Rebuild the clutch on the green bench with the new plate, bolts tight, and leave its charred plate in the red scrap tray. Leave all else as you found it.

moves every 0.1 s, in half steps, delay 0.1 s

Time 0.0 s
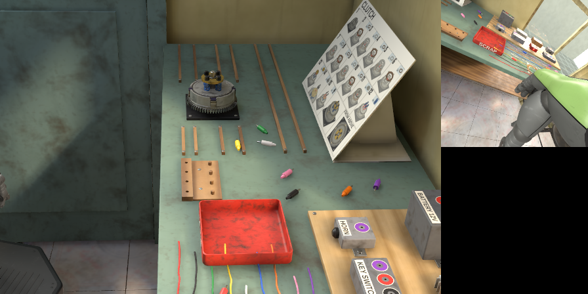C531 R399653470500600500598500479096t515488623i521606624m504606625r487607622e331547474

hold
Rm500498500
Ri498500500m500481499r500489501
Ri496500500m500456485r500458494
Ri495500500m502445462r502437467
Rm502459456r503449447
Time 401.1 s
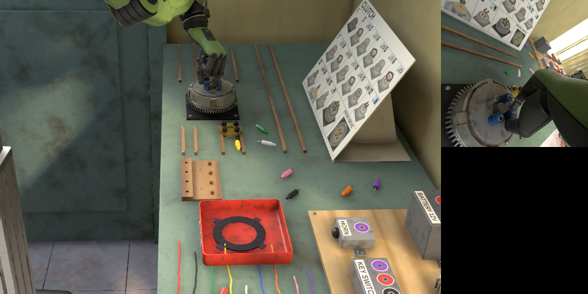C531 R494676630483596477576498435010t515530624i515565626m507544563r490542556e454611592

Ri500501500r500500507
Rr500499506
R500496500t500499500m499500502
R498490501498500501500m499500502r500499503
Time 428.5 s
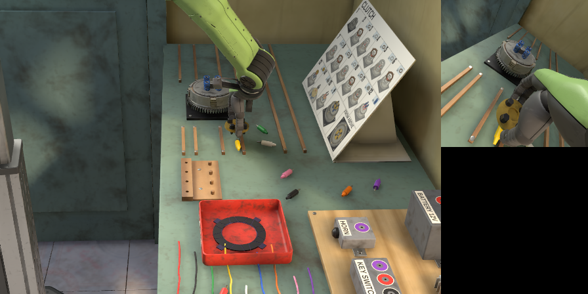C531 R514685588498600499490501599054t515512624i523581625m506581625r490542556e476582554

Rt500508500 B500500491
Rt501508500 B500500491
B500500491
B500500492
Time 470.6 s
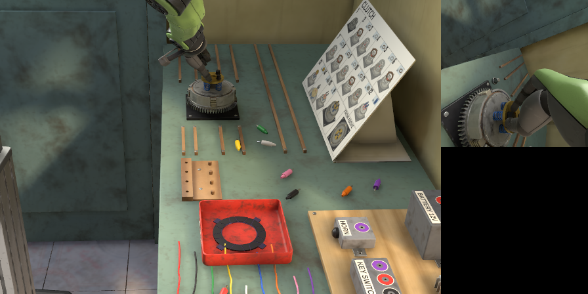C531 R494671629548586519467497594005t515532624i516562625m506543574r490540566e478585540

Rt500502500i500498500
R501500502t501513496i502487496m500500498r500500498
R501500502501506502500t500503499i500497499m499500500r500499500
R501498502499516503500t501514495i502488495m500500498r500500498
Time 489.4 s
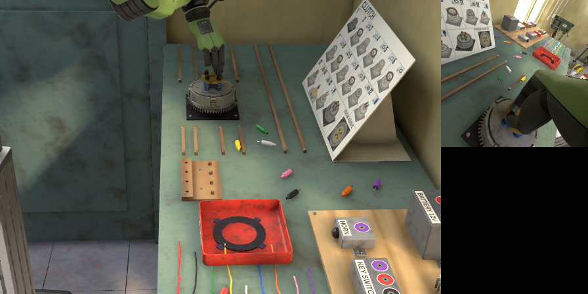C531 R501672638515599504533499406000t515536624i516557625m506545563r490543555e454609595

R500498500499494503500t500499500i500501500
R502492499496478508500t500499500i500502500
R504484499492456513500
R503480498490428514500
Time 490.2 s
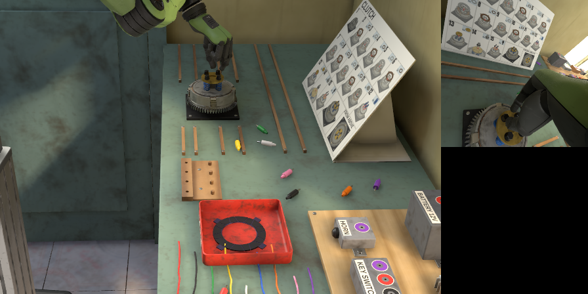C531 R501668636502600497590497456004t515533624i516560625m506544565r490542558e458611579

R483502493473392499500m500500503
R482500491472392495500m500500502r500500503
R480502489472392491500m500500502
R478502486474392487500m500500502r500500501
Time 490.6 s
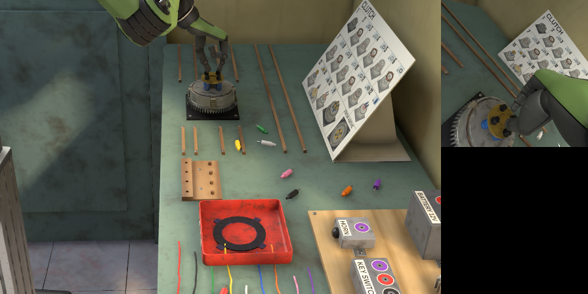C531 R498667634512598482594494533006t515532625i515562626m506543569r490540565e463609562

R478504486479394483500m500500502
R480504485483394483500m500500502
R483504485487392482500m500500502
R485510486491390484500m500500502
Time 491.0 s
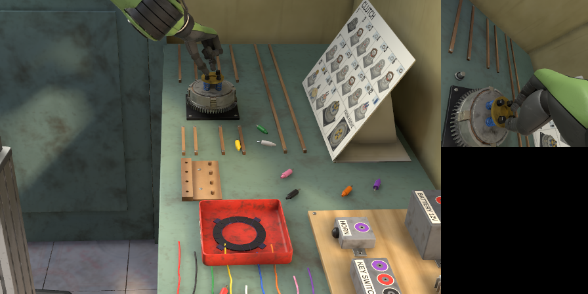C531 R495667631540591490534495594006t515532625i515562626m506543572r490540566e473596544

R491516487494394485500
R495520489498414487500m500501502
R499518491502438489500
R499512496503466493500
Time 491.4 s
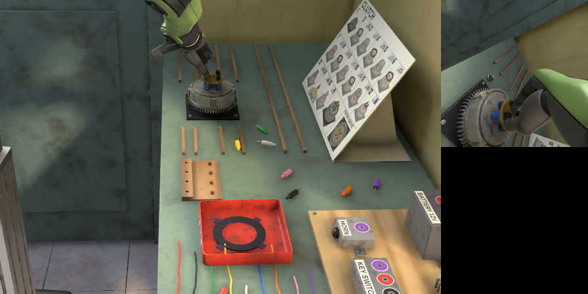C531 R494671630548586516472497596006t515532625i515562626m506543574r490540566e478585540

hold
R500500500
hold
Rt500502500i500498500
Rt501507498i501493498m500500499
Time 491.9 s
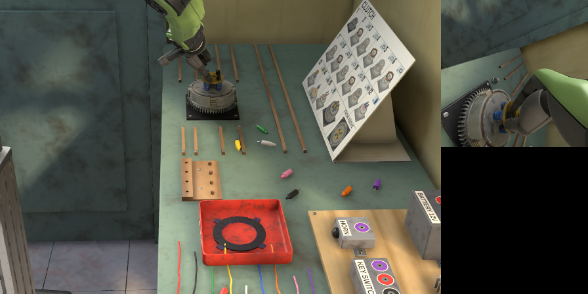C531 R494672629548586519467497594006t515532625i515562626m506544574r490540566e478585540

R501498502500502500500t501513496i502487496m500500497r500500497
R501498502499512503500t501512496i502488496
R499498503499524506500t501511497m500500497r500500497
R501498504498544508500t501512496i502489496m500500497r500500497
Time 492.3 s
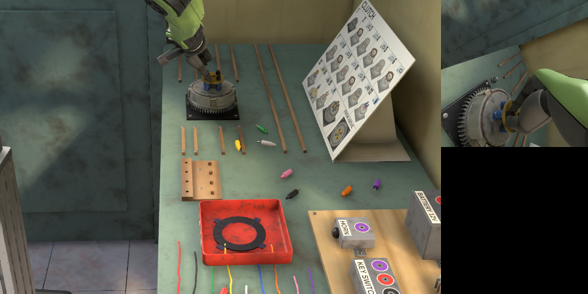C531 R494671629548587515475497597000t515536624i516557625m506544571r490540563e478586540

R502498506501564512500m500500497
R503498508503586518500t501511496i502490496m500500497r500500497
R506498508505600518500t500510497i501491497m500500497r500500497
R506498508506606520500
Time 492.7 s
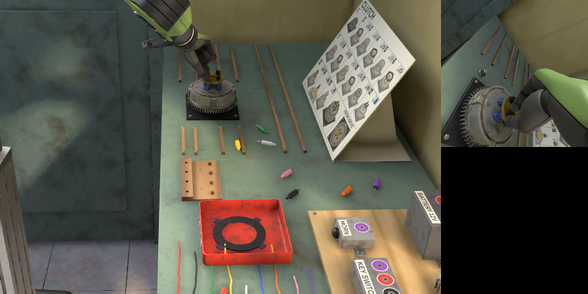C531 R494671630539592491532496595000t515536624i517557625m507544568r490541559e471597543

R506496505511608519500t501511497m500500497r500501498
R508496502515608519500
R509496499520606515500t502509497i501492497m500500497r500501498
R508496497524606510500t503508498i501494498m500501498r500501499
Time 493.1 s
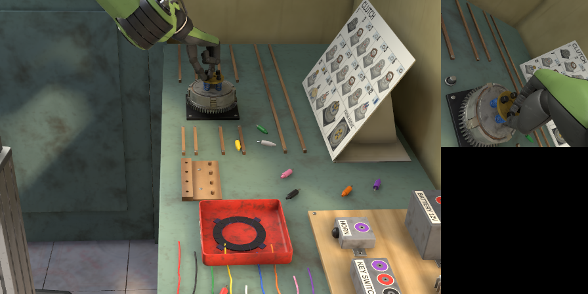C531 R494671630516597480584497554000t514536624i516557625m507544565r490541557e465606552

R505498494528608505500t503506498i501495498
R504498492529608499500i501496499
R503498493528608495500t502505499m500500501
R501498494526606489500t502506498i501494498
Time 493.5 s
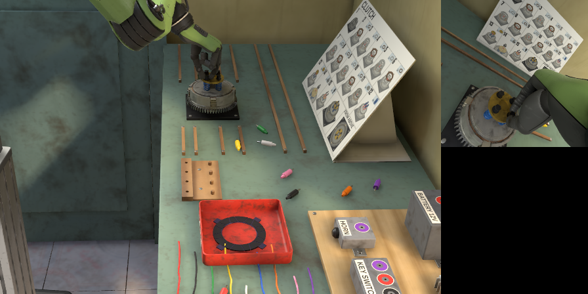C531 R494671630502600494598497479000t515536624i516558625m507545563r490542556e460612563

R498500494527606483500
R497500495527600479500t502505499
R495500496525588476500
R495502496520568479500t502507498i501491497m500500499
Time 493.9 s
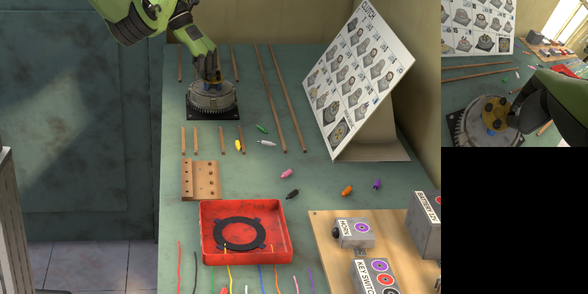C531 R494671630518598509553498415000t515536624i516558625m507545564r490542556e454615576

R496502498515546483500r500501500
R499502498508524490500t502506498i501493498
Rt501505498
hold
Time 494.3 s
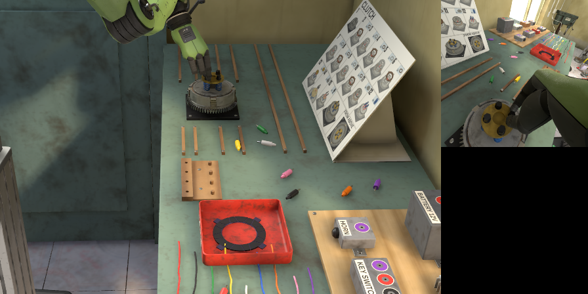C531 R494672629528595511533501406000t515536624i516558625m507545563r490543556e453615579

R500500500500500500500
Rt501504499i500495498
R500500500500498500500t500502500i500498500
R502498499498494501500t500499500i500501500
R502492499491478508500t500498500i500502500
R504484499484456516500
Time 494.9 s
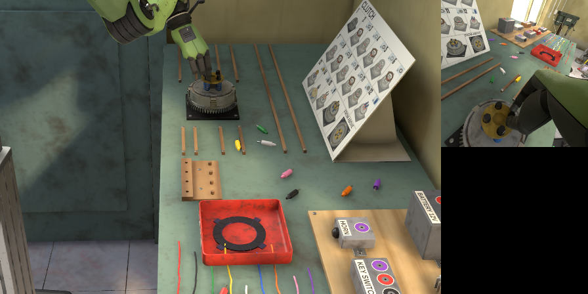C531 R494671629527596511536500407002t515535624i516559625m507545563r490543556e453615579

R507480503476428522500
R507482507473406524500t500499500i500501500m500500502r500499502
R504490509470394521500t500498500i500501500m500499505r500499505
R502496513471390515500i499502500m500499504r500499505
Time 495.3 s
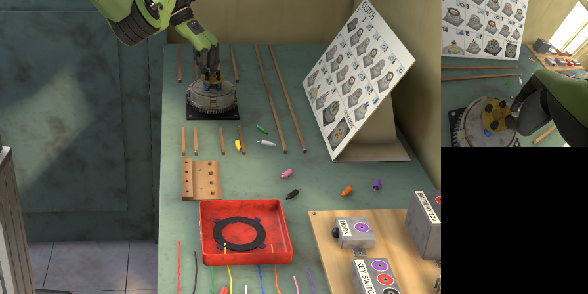C531 R495668630508600503580495440004t515534624i516560625m507545564r490543558e457614573

R500500517472390509500m500498505r500499505
R498500518473390504500m500498504r500499504
R495500518473392497500m500499504r500499504
R493502517474392491500
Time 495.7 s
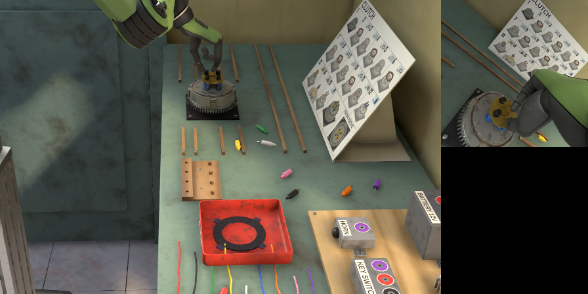C531 R495668633508599485597495524005t515532624i515562625m507542571r490541565e462610560

R491502518475392485500m499501502
R490502517476392480500
R489502512480392475500m500501502
R490504507485392471500
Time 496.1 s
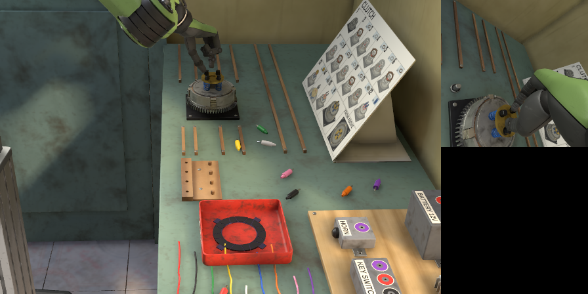C531 R494668636531594483559495580005t515532624i515562625m506543573r490541566e466606553

R493510500489392471500
R495516496495396472500
R495522493499414474500
R497520492501436480500
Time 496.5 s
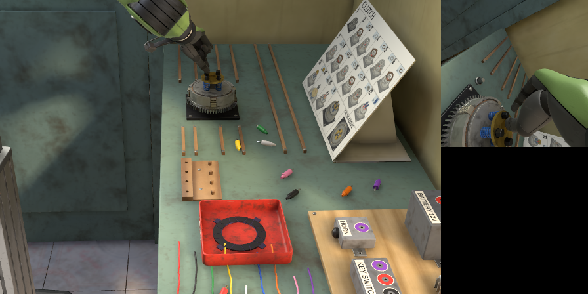C531 R493669637553584510487496599005t515532624i515562625m507543574r490541566e472596544

R498512497501466487500
R499504498501488494500
Rt500499501
hold
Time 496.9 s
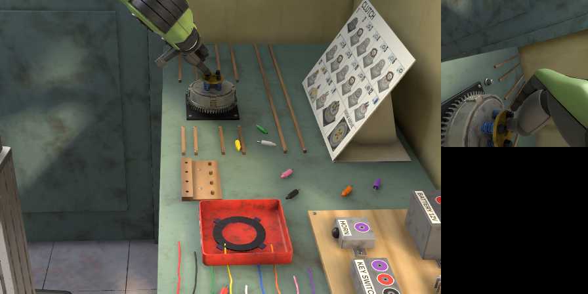C531 R493671637556580523466497594005t515533624i515562625m507543574r490541566e473594542

Rt500502500i500497500
Rt501504499i501496499
R500500500501504502500t502515495i503485495m500500498r500500498
R501500502501512504500t503525490i505477490m500500497r500500497
R501498504500522510500t503526488i504475488m500500497
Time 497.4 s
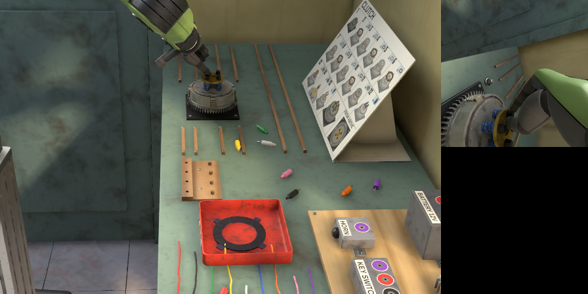C531 R493672637556580522467497594000t515536623i516558624m507543574r490541565e473594542

R500496507499544516500t503525489m500500497r500500497
R503496508500566522500t503524489i505478489m500500497r500500497
R504496509501586526500t503523490i503479490m500500497
R506496508503598529500t502516494i502486494m500500497r500500497
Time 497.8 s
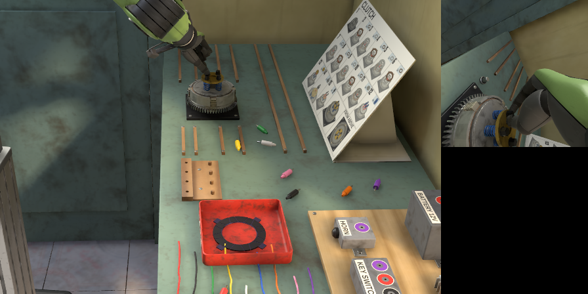C531 R494672637551586506496495600000t515537623i517556624m507543569r490541561e470598544

R509496506510606532500t502514495i502488495m500500497
R509498503518608529500t502512496i500490496m500500497r500501497
R510498500524608527500t503512496i501489496m500500497
R509498496528606522500t504513495i502489496r500501498
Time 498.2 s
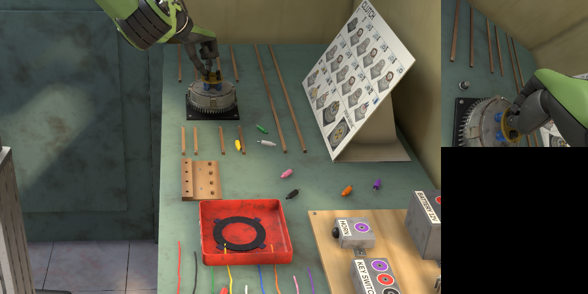C531 R494672637526595483565496576000t514536623i516557624m507544566r490541558e463608554

R508498494529608517500t505515495i502487495m500501498r500501499
R508500494527608511500i503486495
R505500494522608507500t504517494i503485494r499501499
R502500496517610503500
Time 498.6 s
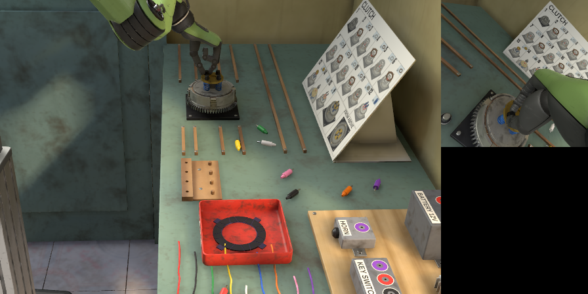C531 R494672637502600493600499509000t515536623i516557624m507544563r490542556e459612565

R502500496512610499500
R501500497507608495500t503516494i501487495
R499500498506600488500
R497500499507588483500
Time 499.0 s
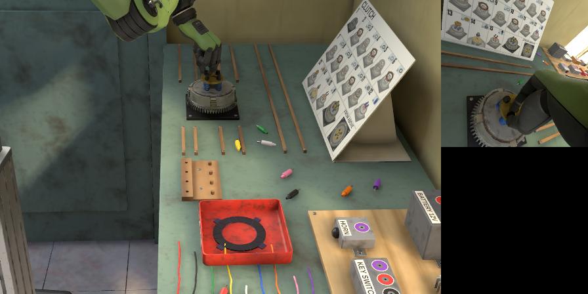C531 R494672637502600502571500430000t515537623i517557624m507545563r489543556e453613585

R496500498509568482500t503514495i502488495
R496500498507546483500t503513495
R498500497506524488500t503512496i502488496
R499500498t503513496
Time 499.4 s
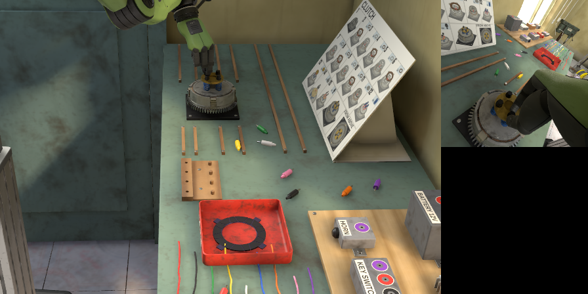C531 R494672637514599504537499407000t515537623i516557624m507545563r489543556e452612591

Rt503514495i502487495
hold
Rt501510497i501492497
Rt500503499i500497499
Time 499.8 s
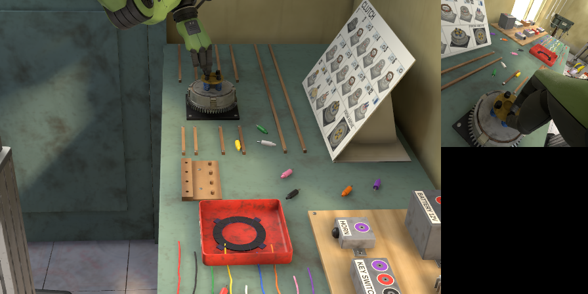C531 R493672637516599505533499406000t516536624i516557624m507545563r489543556e451613591

R502498499498494504500t500499500i500501500
R503490501492478510500t500498500i500502500
R506484501490456517500
R509482499490428517500
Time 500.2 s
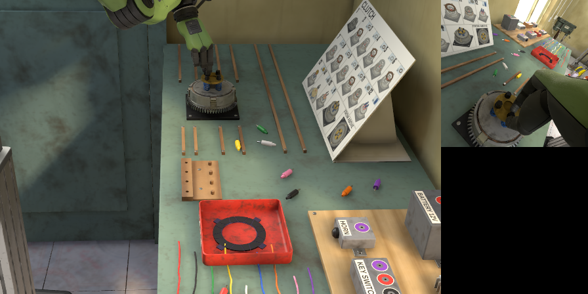C531 R494671637513599504539498408002t515534624i516559625m507545563r489543556e452612591

R509484496490404514500t500499500m500500502r500499502
R508490494490392510500t500498501i500502501m500497504r501498506
R508496494485390506500m499499507r501497507
R510500493478392500500m499500504r500498506
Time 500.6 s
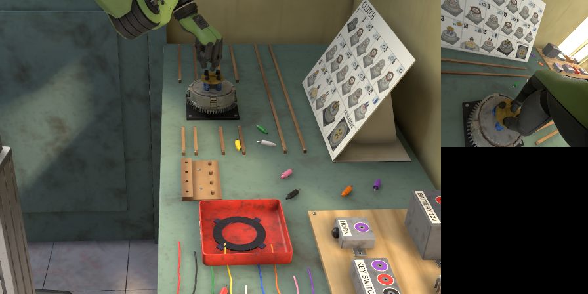C531 R495668636501600500585499448003t515533624i516560625m507544565r490542558e457613577

R511500495472392498500i499501500m500500503r500499505
R510502493468392493500m500500502r500500503
R509502492466392487500m500500502
R508502487470392482500m500500502
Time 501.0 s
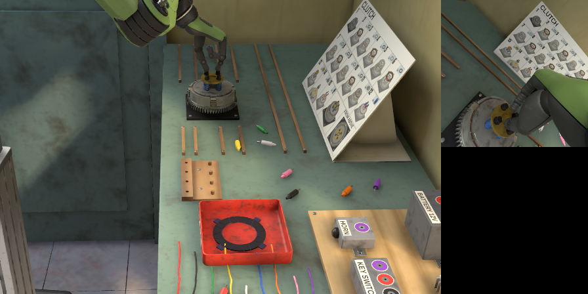C531 R498668634509598484597495524005t515532625i515562625m506543570r490540565e463609562

R507502485475392478500m500500502
R504502485480392478500m500500502
R503504486485392479500m500500502
R502510489487392482500m500501502
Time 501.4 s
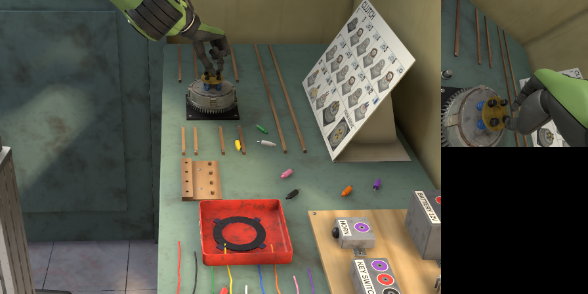C531 R501668631541590486543495590005t515532625i515562625m506543572r490540565e474595546

R502516489491396484500
R500518490498414487500
R500518493503436491500
R499512496505466497500
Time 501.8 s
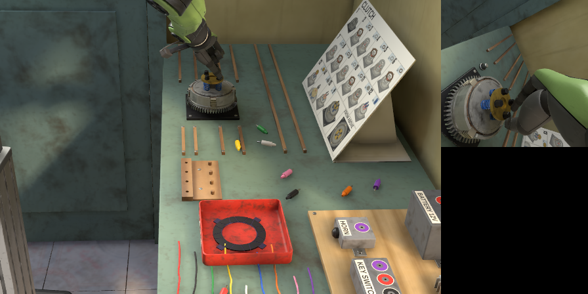C531 R502670630551585511482498598006t515532625i515562625m507543574r490540565e479585542

R499504498502488499500
R499498498500498500500
hold
R500500500
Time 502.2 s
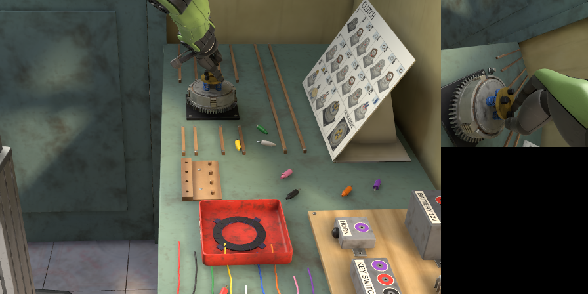C531 R501671630551584520466497594006t515532625i515562625m507544574r490540565e479585542

Rt500503500i501496500
Rt500507498i501494499
R499500503500504500500t499503500i500497500
R499500503498512501500t500506499i500496499m500500499
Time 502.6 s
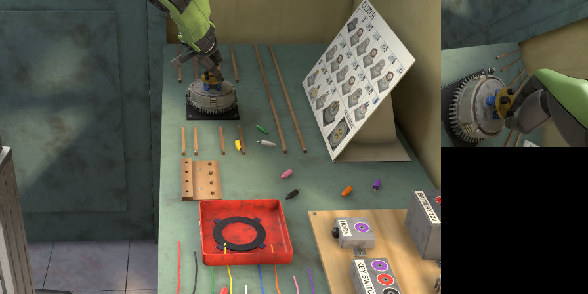C531 R502672630551584520467497594001t515535624i516559625m507544574r490540565e479585542

R498500504498524504500t501509497i501492497m500500497r500500497
R499500506498544508500t501510497
R501498509501566512500t501506498i501495498m500500497r500500497
R503498508503586515500i501497499m500500497r500500497
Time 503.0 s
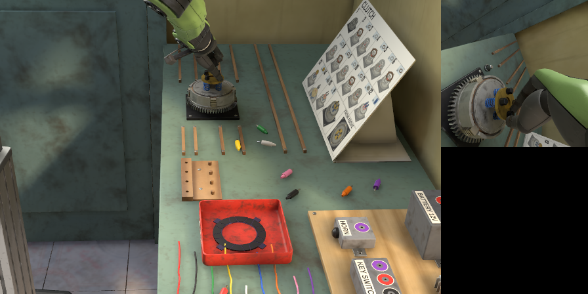C531 R502672630551585511484497599000t515536624i516557625m507544572r490540563e477587542

R504498509507600517500t501507498i501496499m500500497
R506498508509606520500i501495499m500500497r500500497
R507498507511608519500t501508497i500494498m500500497r500501497
R509498503514606517500t503508498i500495499m500500497
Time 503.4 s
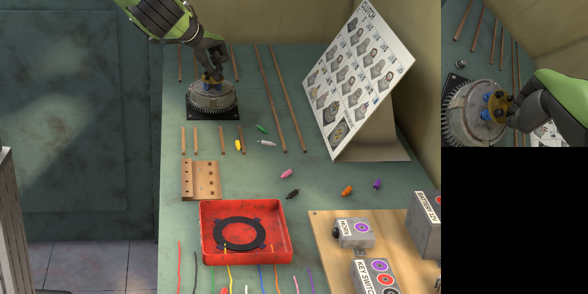C531 R502672630537591484549495587000t514535624i516558625m507544568r490540560e470600548

R510498500517608515500t504506498i500496499m500500497
R508498497521608510500t505506499r500501499
R507500495525608505500t505505499i501497499r500501500
R505500494528608498500t504504499i500498499m500500501r500501501
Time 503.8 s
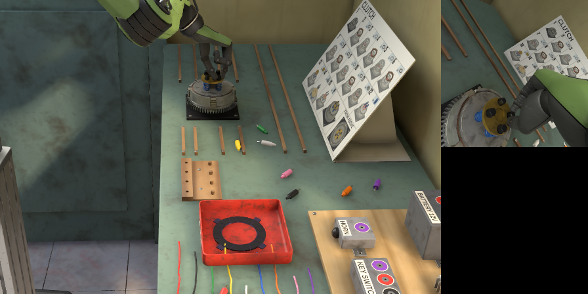C531 R502671631510597477596496528000t513536624i516558625m507544565r490541558e463609562

R503500493532606490500t503499500i500501500m500500503r500500502
R502500492535606483500t503500500i500499500m500500505r500499504
R499500491536606478500t502502500i501495499
R497500492532598476500t502507498i501490497m500500501r500500501
